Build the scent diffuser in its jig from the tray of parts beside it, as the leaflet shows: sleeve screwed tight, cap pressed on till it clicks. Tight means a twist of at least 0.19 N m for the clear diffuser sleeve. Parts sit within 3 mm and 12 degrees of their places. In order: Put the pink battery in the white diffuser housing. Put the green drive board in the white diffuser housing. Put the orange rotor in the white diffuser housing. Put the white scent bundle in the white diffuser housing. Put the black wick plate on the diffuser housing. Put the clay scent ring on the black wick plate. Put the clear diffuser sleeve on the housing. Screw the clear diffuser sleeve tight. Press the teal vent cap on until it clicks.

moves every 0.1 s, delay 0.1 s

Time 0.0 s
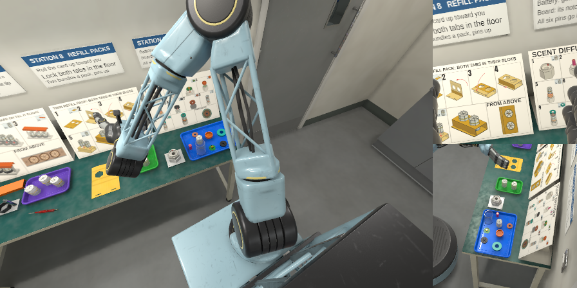C552 R405623384464514592592520534152t500408676i530590678m500590678r470590678e502530356

hold
Ri500503499r500503499
Ri500513494r500513494
Ri500520490r500520490
Ri500528483r500528483
Ri500522485r500522485
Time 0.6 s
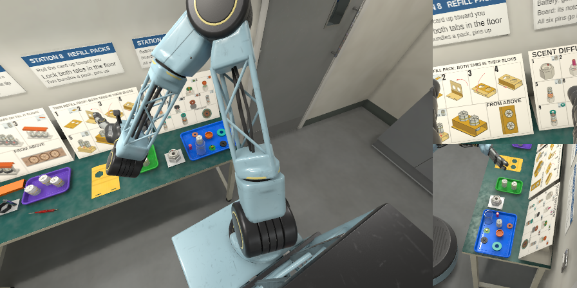C552 R405623384464514592592520534152t500408676i530610668m500590678r470610668e502530356

Ri500512491r500512491
Ri500506495r500506495
Ri500503497r500503497
hold
R501499501500500499500t500504500i500502498m500497500r500502498
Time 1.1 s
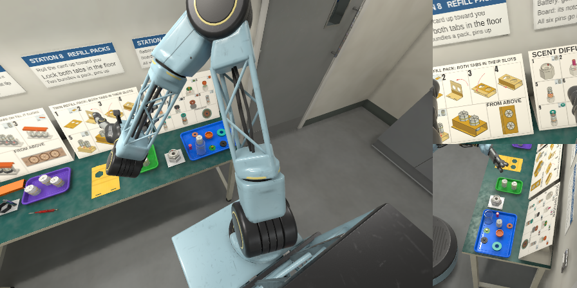C552 R405623384463514592592520534152t500407676i530622660m500590678r470622660e502530356

R503499501499499497500t500507500m500493500
R508503503497498494500t500510500m500490500
R514511505495498489500t500510500m500490500
R521520509493496484500t500510499m500490499
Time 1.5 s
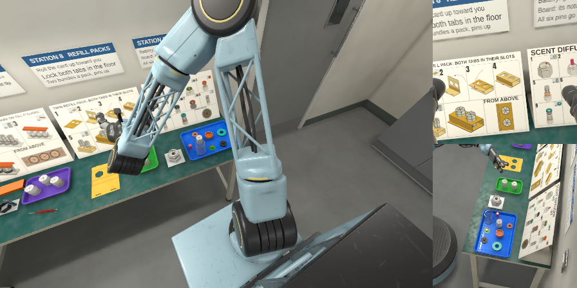C552 R407624385463518591593515535142t500416676i530622660m500581679r470622660e505528355

R525527511491494480500t500508499m500490499
R529532513489492478500t500507499m500490499
R530535513488491478500t500506500m500490500e535489490
R530536512488489478500t500507500m500489500e533491491
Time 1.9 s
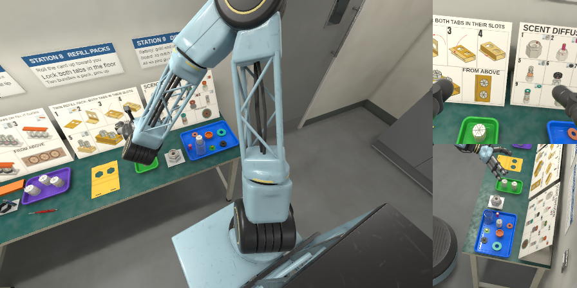C552 R417636390464539584590493542119t500426676i530622660m500568678r470622660e515523350

R530537512488488478500t500508500m500488500e530492492
R530536513488486479500t500508500m500488500
R530536513487486480500t500509500m500488500
R530536514487485481500t500509500m500489498
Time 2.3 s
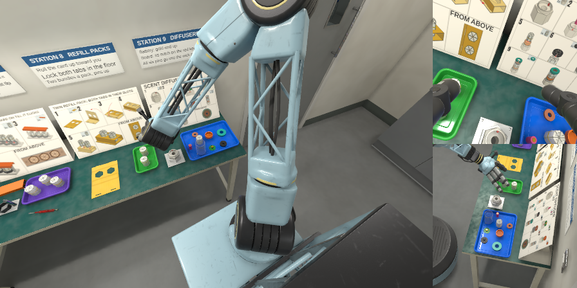C552 R430652394465562570577476559098t500434676i530622660m500554678r470622660e527520348

R529537513487484482500t500509500m500489492
R528535512488483484500t500509500m500489488
R526531511489484487500t500509500m500489485
R524527510490486488500t500509500m500490490
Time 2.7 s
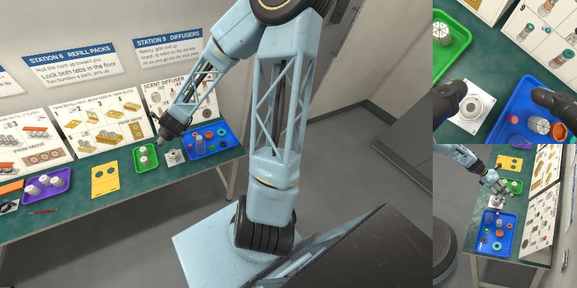C552 R443669399469582548551472581070t500444676i530622659m500537666r470622660e531520347

R518521508492489491500t500510496m500490495
R512515505494492494500t500511490m500491498
R511513503495493495500t500511486m500494499
R510513504496493495500t500510485m500496499
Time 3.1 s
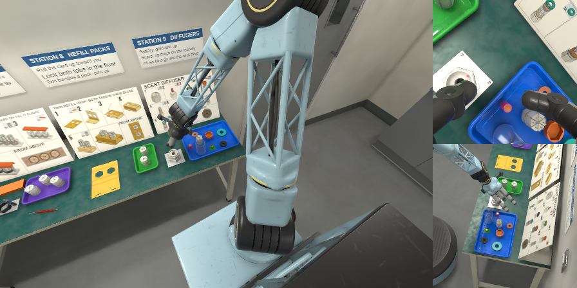C552 R449676402472589536537475590045t500458668i530622660m500527660r470622660e527520346

R509512504496494496500t500510490m500498500
R510513504496494496500t500508495
R511514505496493496500t500507499
R512516506495491495500t500506500
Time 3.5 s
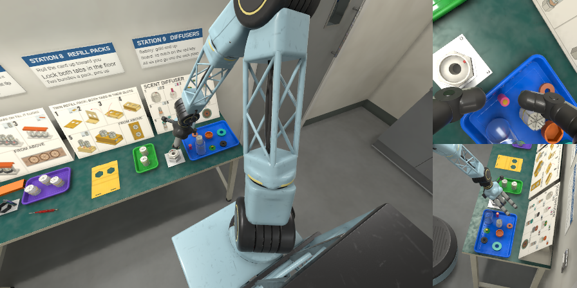C552 R453681403474592530528478593034t500468657i530622660m500525660r470622660e525521348

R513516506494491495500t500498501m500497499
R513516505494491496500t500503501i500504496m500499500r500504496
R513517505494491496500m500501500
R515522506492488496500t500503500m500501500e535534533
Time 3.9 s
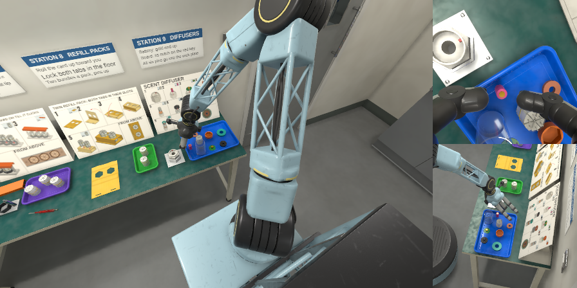C552 R458687405477595519515484598029t500471658i530622659m500523660r470622659e537530360

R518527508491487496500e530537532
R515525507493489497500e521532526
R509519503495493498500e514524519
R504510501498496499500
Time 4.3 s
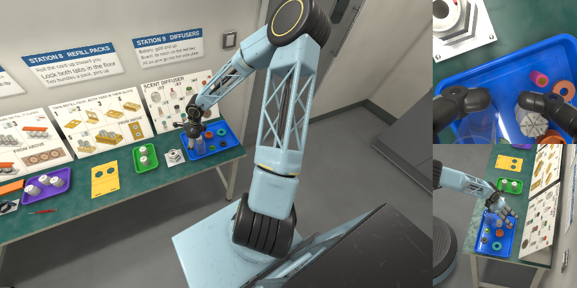C552 R464697407479598506499494600028t500473658i530622659m500524660r470622659e549543372

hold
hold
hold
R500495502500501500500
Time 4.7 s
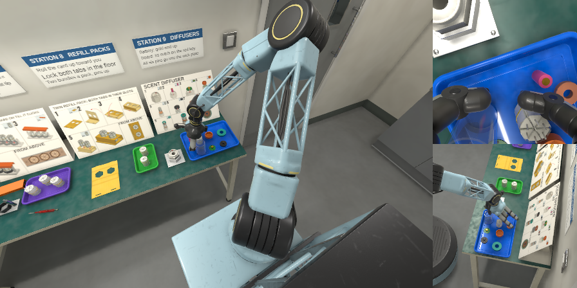C552 R465699408480598504497495600028t500473658i530622659m500524660r470622659e551547375

R498491506500502500500
R495489515500504500500
R491492522500506500500
R490495526500506500500
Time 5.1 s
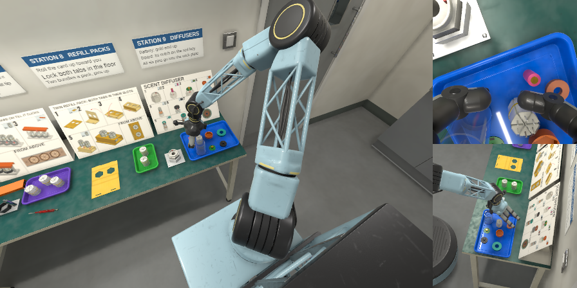C552 R463696412480598505501495600028t500473658i530622659m500524660r470622659e552546374

R491499523500506500500
R494504516
R496507509500502500500
R498505504
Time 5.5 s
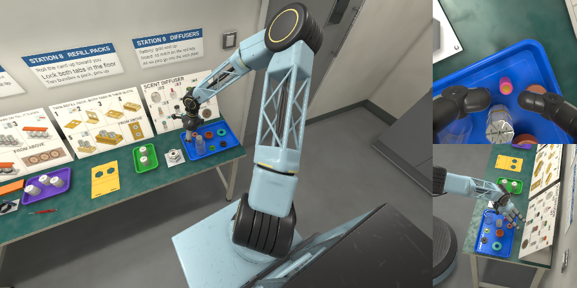C552 R460696420480598506507496600028t500473658i530622659m500524660r470622659e550550377

hold
hold
hold
R501507500e495500501
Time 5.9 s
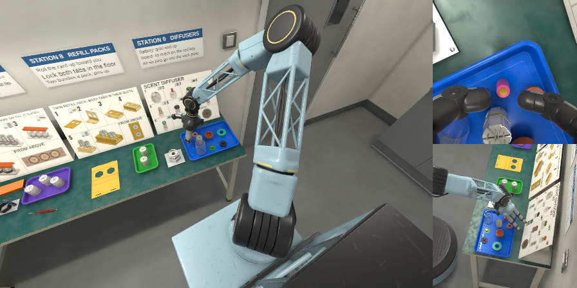C552 R460697421480598506508496600028t500473658i530622659m500524660r470622659e549551378

R501513500
R501515500
R501512500
R501510500
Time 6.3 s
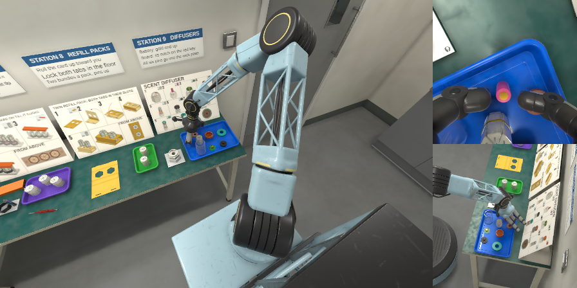C552 R460702421480598506508496600028t500473658i530622659m500524660r470622659e547553380

R499508500t500501500i500503498m500499500r500503498
R499506500t500505500m500495500
R500503500
Rm500495500
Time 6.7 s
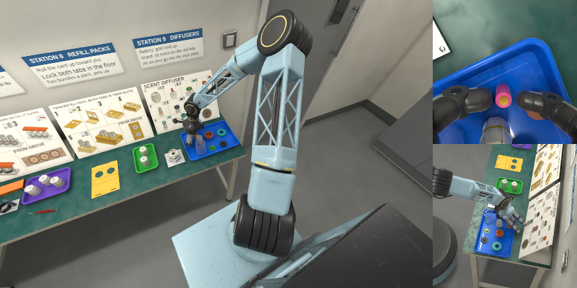C552 R460705421480598506508496600022t500476658i530624657m500521660r470624657e546554382

Rt500504500m500495500
Rm500495500
Rt500504499m500495500
Rt500500499m500499499
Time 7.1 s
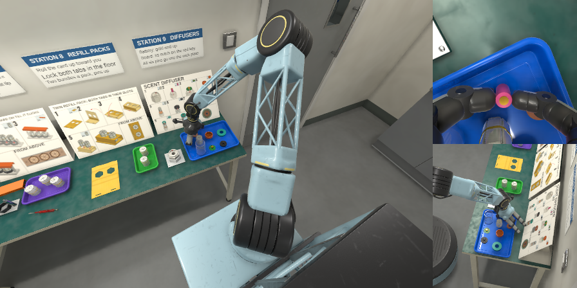C552 R460705421480598506508496600015t500479659i530625657m500517660r470624657e546554382

Rt500501498i500497502m500497498r500497502
R500499500500501500500t500503498i500493506m500494497r500493506
R499491498t500504498i500492506m500493497r500492506
R498482496500502500500t500505498i500492506m500492497r500492506
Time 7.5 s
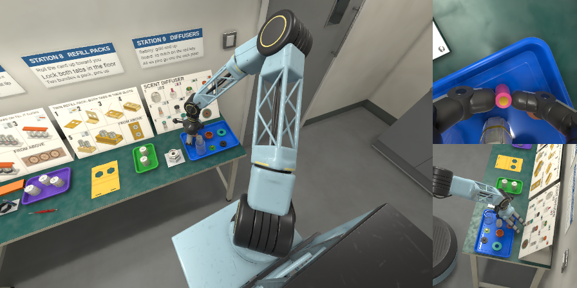C552 R460704421480598506509496600014t500479658i530620660m500516659r470620660e546554381

R493474488500507500500i500492506r500492506
R488472480500512500500i500492505r500492505
R483474472500516499500i500492505r500492505e468463472
R481479468500518499500i500492505r500492505e460463470
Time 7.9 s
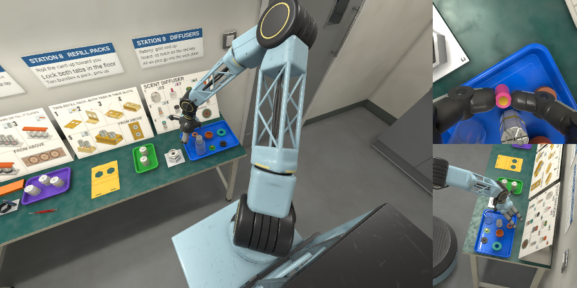C552 R456693414482598509524495597013t500479658i530609668m500515660r470609668e540542372

R479483467500519499500i500492504r500492504e458467469
R480487467500520500500i500493504r500493504e459472470
R481489467500519500500i500493504r500493504e459475469
R481492468500518500500
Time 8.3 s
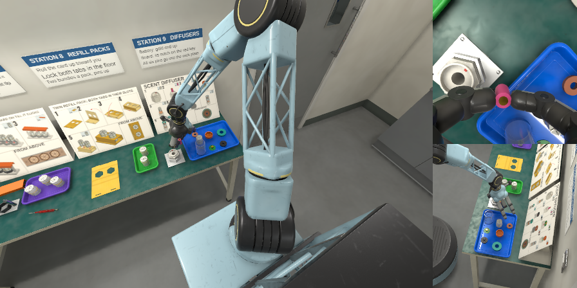C552 R449688402484598513547495588013t500479658i530601672m500515660r470601672e527532363

R483496472500516500500i500495503r500494503
R486500477500513500500
R491506485500509500500
R495510491500505500500
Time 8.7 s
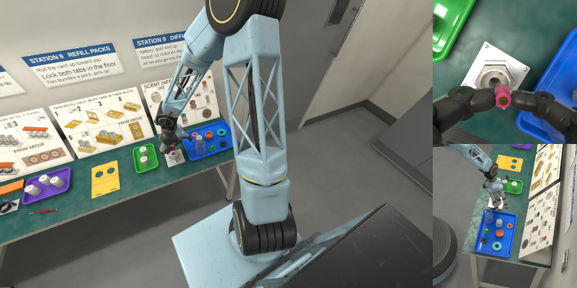C552 R442687391487598517564496576013t500479658i530596676m500515660r470595676e512525353

R499509497
hold
hold
hold
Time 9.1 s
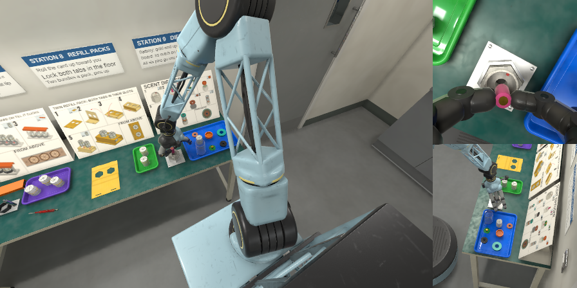C552 R441690390488598517567496574013t500479658i530596676m500515660r470595676e508525352

hold
R500502500
R499505500
R499506500
R499506501
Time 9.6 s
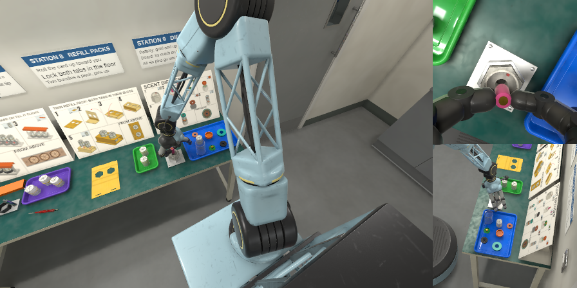C552 R441691390488598517567496575013t500479658i530596676m500515660r470595676e507526353

R501505501
R501506501
R500505500
R499505500
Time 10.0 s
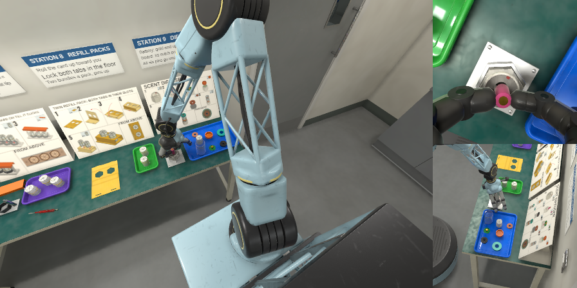C552 R441693390488598517567496575013t500479658i530596676m500515660r470595676e505527354

R500505500
hold
R500501500
hold
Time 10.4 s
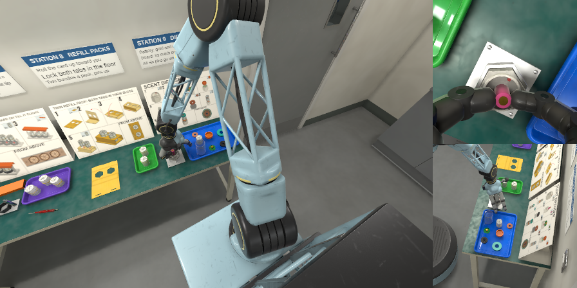C552 R441695390488598517566496575013t500479658i530596676m500515660r470595676e504528354

hold
Ri500499500m500493496
R500500500t500502499m500496498
R500501500t500499500i500501500m500499500
Ri500501500m500501500
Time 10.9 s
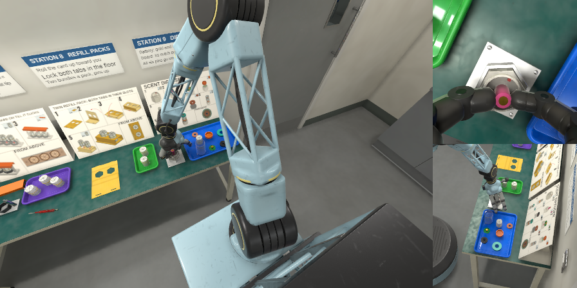C552 R441695390488598517567496575013t500479658i530595676m500515660r470595676e503528355

Rt500499500
Rt500499500m500501500
Rt500498500m500502500
Rt500494500i500503498m500506499r500504498
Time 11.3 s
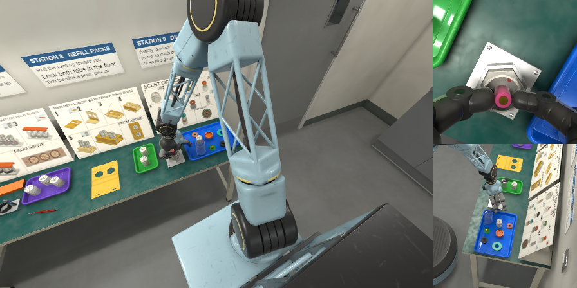C552 R441695390488598517567496575016t500477658i530596676m500517660r470595676e503528355

Rt500494500i500516491m500508500r500515492
Rt500496500i500517490m500506500r500517491
Rt500499500i500516490r500520488
Rt500501500i500514490r500516489
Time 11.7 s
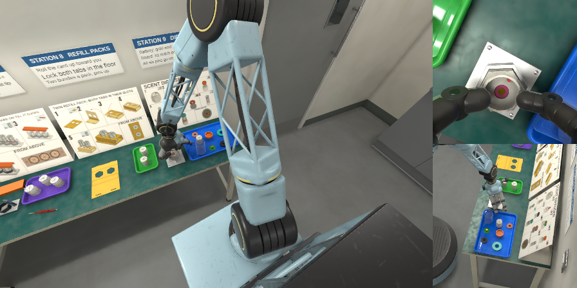C552 R441695390488598517567496575028t500472658i530608669m500524660r470607670e503528355

R501499500t500505500i500513490m500498500r500512490
R506495502500498499500t500503500m500498500
R512490504500494498500t500503500i500502498m500497499r500502498e518496499
R521488507499490497500t500500501i500501499m500499500r500504496e526495501
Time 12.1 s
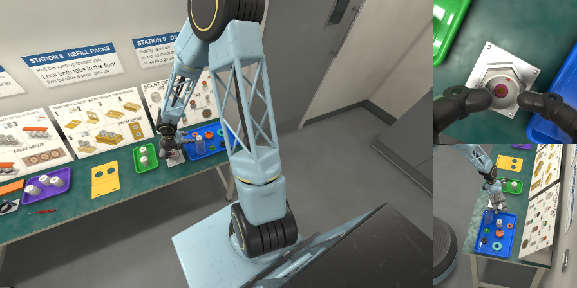C552 R443694391488598517565495576025t500475658i530624658m500523660r470620661e507527354

R527489509499486496500t500503500m500497500
R531490511499485496500t500501499i500501500m500498499r500504496
R533490512498484496500t500501500i500501499m500498500r500505496
R533490512498483496500
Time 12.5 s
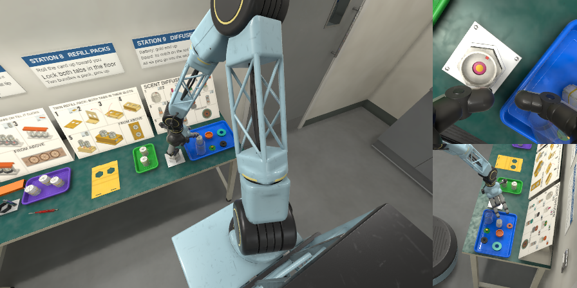C552 R453689394491599514549492587020t500477657i530625657m500520659r470620661e521526356

R534491513498482496500t500502499i500498502m500496499r500503498
R536491513497482496500t500502500i500502498m500499500r500503497e541505504
R538491514497481496500m500498500e541505502
R541492515497479495500m500501501e544508503
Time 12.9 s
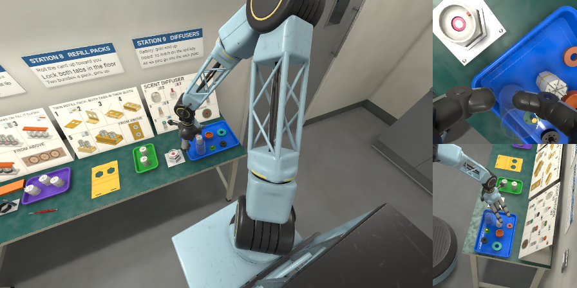C552 R468685399494599509524493597017t500478657i530622660m500518659r470623658e539528357

R545495517497476495500i500504496e547511505
R545504517497477496500e542516509
R541515515497479497500e533519513
R529528510497485497500
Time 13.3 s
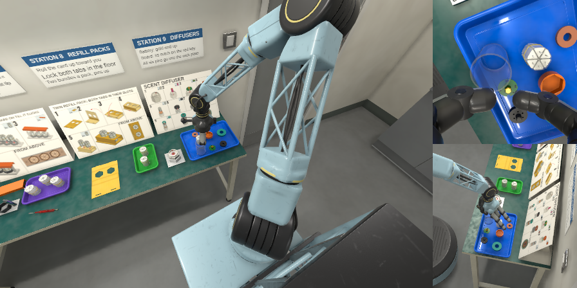C552 R484684405497600504496496600017t500478658i530622660m500519660r470624657e553531359

R519537507498490498500
R509537503499495498500
R504529501500498499500
R501516500
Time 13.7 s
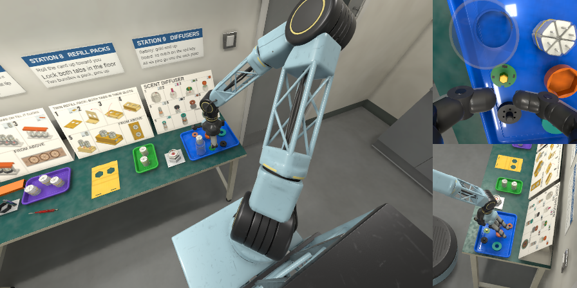C552 R493697408499600500479500598017t500478658i530622660m500519660r470624657e559542367

hold
hold
hold
R500504499498499499500
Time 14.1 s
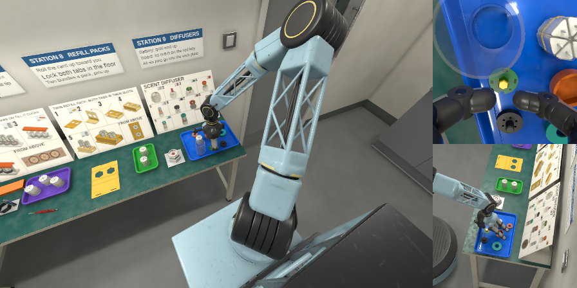C552 R493702408500600501479499598017t500478658i530622660m500519660r470624657e558544370

R500508499497499499500
R499510499497499499500
R500509500
R500508500
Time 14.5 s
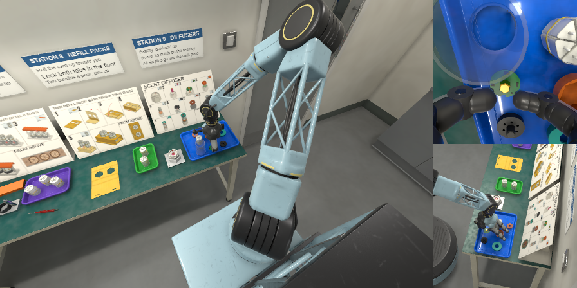C552 R493705408501600497478503597017t500478658i530622660m500519660r470624657e558547373

R500507500t500502500i500503497m500498500
R499504499t500505500m500495500
R499502499
Rt500505500m500495500
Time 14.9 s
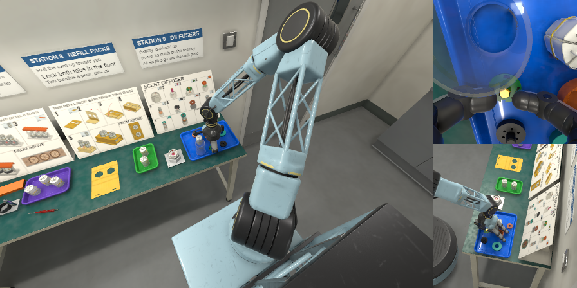C552 R493707408501600497478503597014t500480658i530621660m500517660r470624657e557549374

Rt500504500m500495500
R500502501500500500500t500504500m500495500
Rt500504500m500495500
Rt500501499i500503497m500498499r500499501
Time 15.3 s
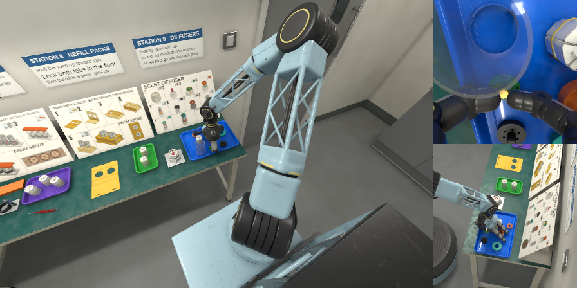C552 R493707408501600497478504597006t500483658i530621660m500512660r470624657e558549375

R500500500t500502498i500499500m500496497r500493506
R500492500i500497502
R500480500t500504498i500497503m500494497r500492506
R500465500i500499501r500492506e506478479
